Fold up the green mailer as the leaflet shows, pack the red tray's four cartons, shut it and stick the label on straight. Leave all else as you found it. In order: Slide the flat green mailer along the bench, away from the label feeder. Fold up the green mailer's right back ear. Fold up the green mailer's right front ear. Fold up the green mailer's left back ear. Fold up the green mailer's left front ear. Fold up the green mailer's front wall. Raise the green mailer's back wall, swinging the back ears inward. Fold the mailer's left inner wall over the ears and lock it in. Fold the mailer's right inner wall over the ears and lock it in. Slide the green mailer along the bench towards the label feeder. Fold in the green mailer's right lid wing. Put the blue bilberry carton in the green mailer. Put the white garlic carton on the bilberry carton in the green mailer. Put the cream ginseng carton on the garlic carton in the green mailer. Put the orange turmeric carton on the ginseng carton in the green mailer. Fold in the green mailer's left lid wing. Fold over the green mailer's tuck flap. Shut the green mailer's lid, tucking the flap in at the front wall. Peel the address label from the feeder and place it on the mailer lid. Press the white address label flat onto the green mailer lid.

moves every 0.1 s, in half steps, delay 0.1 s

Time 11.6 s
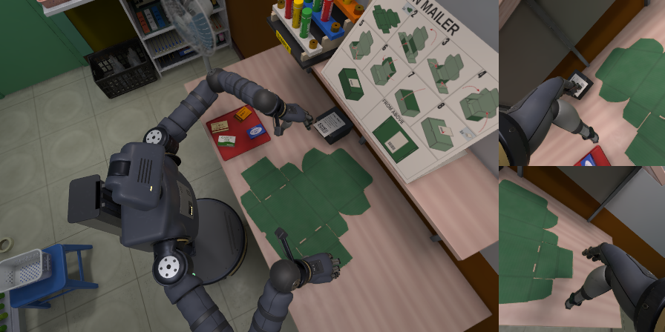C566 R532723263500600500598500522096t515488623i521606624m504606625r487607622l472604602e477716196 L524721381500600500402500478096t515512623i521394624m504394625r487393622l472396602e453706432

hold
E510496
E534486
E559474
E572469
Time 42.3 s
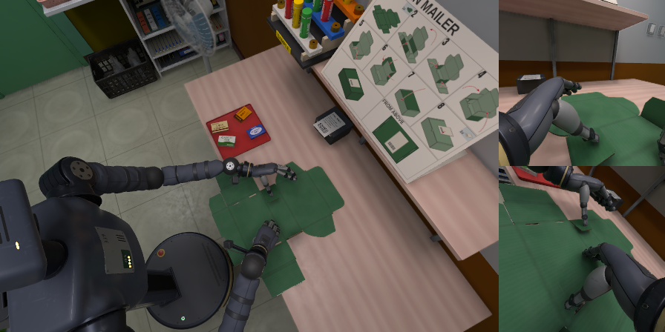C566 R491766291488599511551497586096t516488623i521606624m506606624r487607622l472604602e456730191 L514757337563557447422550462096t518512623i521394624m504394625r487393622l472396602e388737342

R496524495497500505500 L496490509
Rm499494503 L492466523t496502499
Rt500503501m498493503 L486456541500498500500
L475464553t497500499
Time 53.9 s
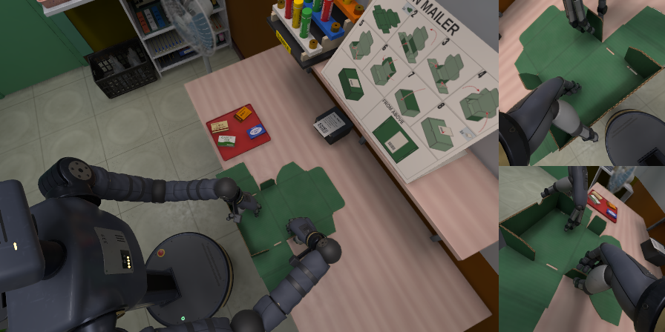C566 R521757290487599494457500590016t515532624i521561625m504563625r488561622l472564609e483707221 L473760310467591474410461478096t515511623i521394624m504396626r487394622l472396602e395738330

Rt500504500i500495500m500496500r500494500l500495500 Lt503495501
Rt500505500i500494500m500496500r500494500l500495500 Lt503495501m498487498
Rt500505500i500494500m500496500r500494500l500495500 Lt502497500
Rt500505500i500494500m500496501r500495500l500495500 Lt502498500m498487498r501499499
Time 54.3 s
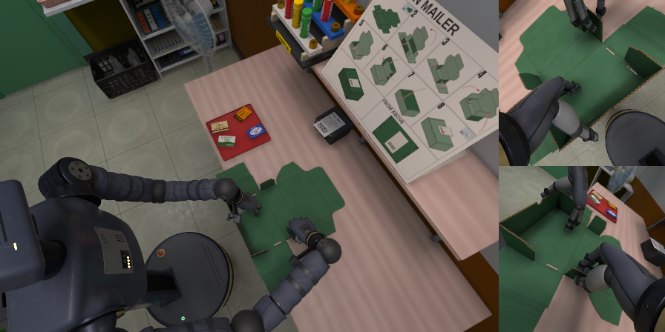C566 R521757290487599494457500590005t515537625i521554626m504558625r488554622l472558609e483707221 L473760310468591474410462478096t516509623i521394624m504395625r487393622l472396602e395738330

Rt500505500m500495501l500495500
Rt500500499i500498499m500495500r500499499 Lt503499500m498486498
R506506502t500508498i499494498m500498499r500498499l500495500 Lt502498500
Rt502520493i499489496m501497498r500497498 Lm498485498r499500501
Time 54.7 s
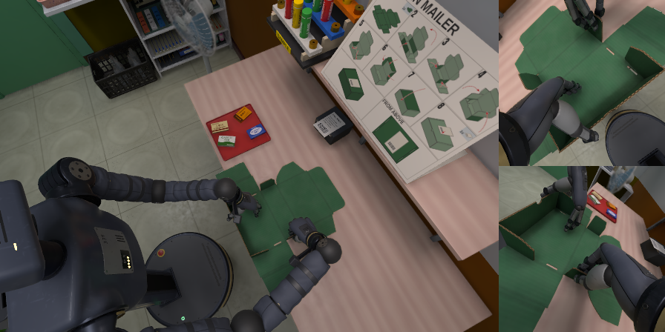C566 R521757290487599494457500590000t515536625i521550626m504553625r487552622l472552609e483707221 L473760309468591474410462478096t518510622i521394624m504396625r488393621l472396602e395738330

Rt503532486i499486494m501495497r501496498 Lt499499500
R504504501501500498500t504534483i498484492m501494496 Lm499484498
R495502497506500483500t503534484i496482492m500493497
R482500491515500467500m500494497 Lt499498501m499483498r499501500
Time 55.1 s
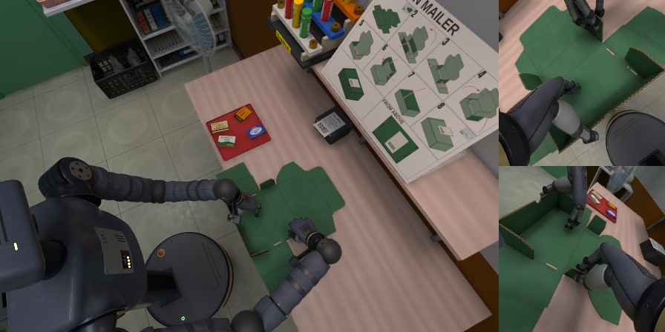C566 R521757290490599495457500590000t517539625i525550626m505552624r488551621l472549609e483707221 L473760309468591474410462477096t517510622i521394624m503396625r488393622l472396602e395739330

R472498484522500455500i495481491 Lm499482497
R468502484526500445500 Lt499498501
R463508483529500440500 Lt499497501m500482497
R460512481530500439500 Lm500481497
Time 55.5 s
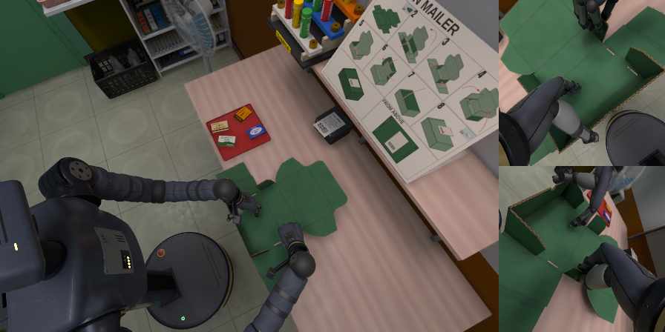C566 R516756287531594514458500591000t514539625i521551626m504552625r488552622l472549609e472718195 L473760309468591474410462477096t516512622i521394624m504396625r487394622l472396602e395739330

R462518482526498445500 Lt499496501
R466522483522498455500 Lt498497500m500480496
R473522487514500471500
R478522490505500489500t506533484m500493496
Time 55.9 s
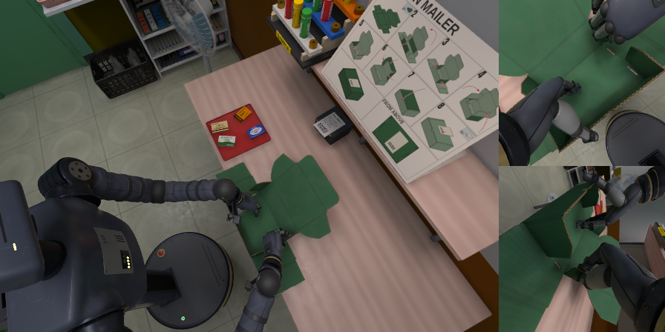C566 R509757284560575528457500590000t514539625i521551626m504552625r488552621l472549609e459723179 L473760309468591474410462477096t516510622i521394624m504395626r487394622l472396602e395739330

R487520494 Lm500480496
hold
hold
Lm499479495
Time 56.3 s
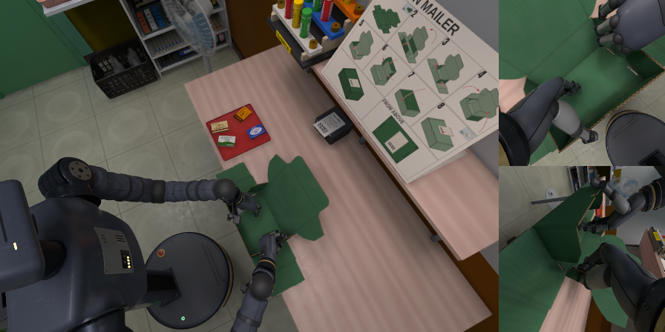C566 R508757284562573529457500590000t514539625i521551626m503552624r488551621l472549609e458724178 L473760309468591474410463477096t516509622i521394624m504395626r487394622l472396602e395739330

hold
R492520495498500503500t505528488i499484493m501495498r500498499
R484530492499500502500t505524490i499486494m501496498r500499500 Lm500478495
R480540490499500502500t505521492i501487495m501497499l501499500
R485548490499500502500t507520493i502488496r501500500
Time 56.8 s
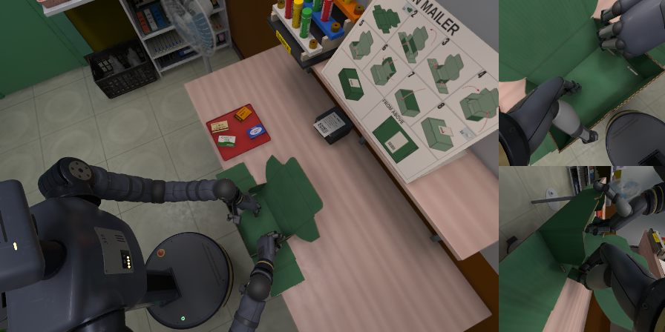C566 R506759283564571530457500590000t513538625i521551626m504552624r488552621l472550609e455724176 L473760309468591474410463477096t516509622i521394624m504394625r487394622l472396602e395739330

R490554493499502502500t507519493i499490496m500498499 Lm500478495
R498552496501502498500t508519494i498492497m500499500l500498499
R503548499500500500500t504518494i498491497m500499500r499500500
R507546504499500502500t504517494r499501500
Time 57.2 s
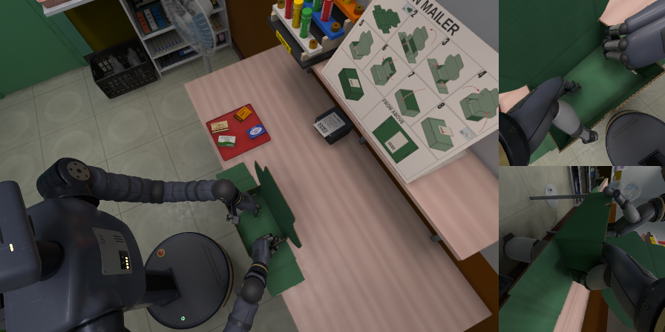C566 R503763282568566532457500590000t511537625i521550626m504551624r488552621l473549609e451726175 L473760309469592475410463477096t516509622i521394624m504392625r487394622l472396602e395739330

R505542518l500499500 Lm500481495
R501538532t505516495
R502538530i500490496m500499500
R505536518 Lt500501501m501482495
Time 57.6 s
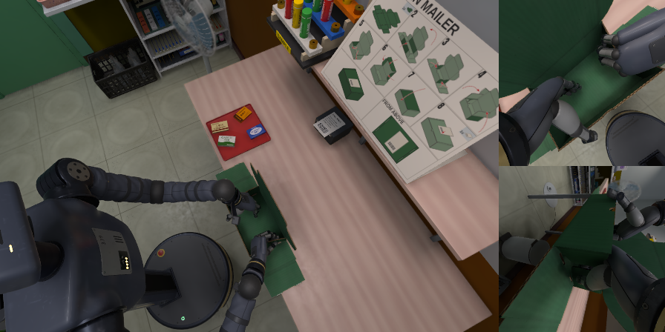C566 R502765286568566532457500590000t511537625i520553626m504551624r487553621l473549609e450729179 L473760309469592475410463477096t515509622i521394624m503393625r487394622l472396602e395739330

Lt500502501
hold
hold
L496510502498502499500t500492503i500504501m501498500r501505500l500503502e484500525
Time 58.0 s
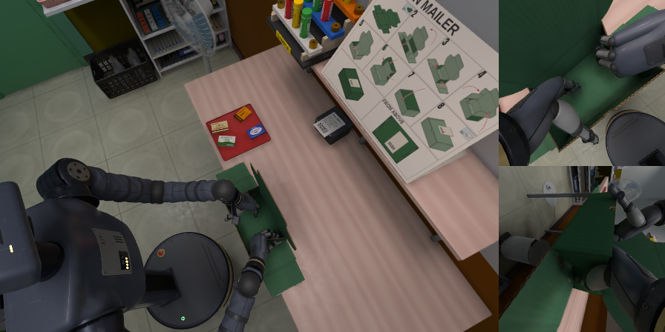C566 R502765286568566532458500591000t511538625i521553626m504551624r487553621l473548609e450729179 L472760309468591475410463477096t515514622i521394624m504392624r487394622l472396602e395739330

L487486501502504482500i500512501m500512501r501512500l500509505e465500554
L491466503507504459500t500494502i500513501m500519502r500512500e443498573
R502534504495498504500 L487454506514504442500t501498501i500511500m500514501r500511500l501509504e421502563
L467440521521518438500t500501500i500511500m500512500r500512500l501510503e402492577
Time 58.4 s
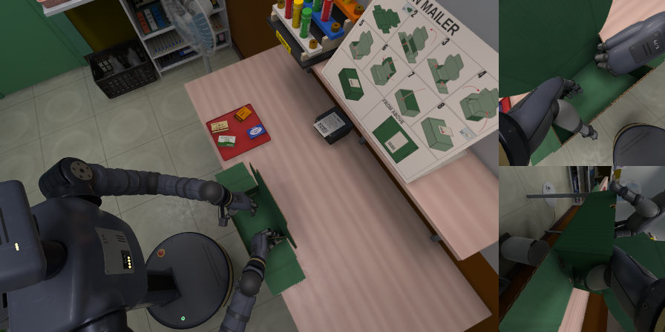C566 R502765287568566532458499591000t510538625i521553626m504551624r487553621l473548609e449730179 L470753309496598482403491477086t515507625i521408626m504404626r488407622l472405607e383739342

L449434546524532441500i500504500m500512500r500505500l500509502e385472600
L441464564517534449500i500504500m500510500r500505500l500505501e351454604
L439502572505530456500i500503500l500502500e327434590
R503534502 L438522574498526458500t500490502i500505500m500501500e327412579
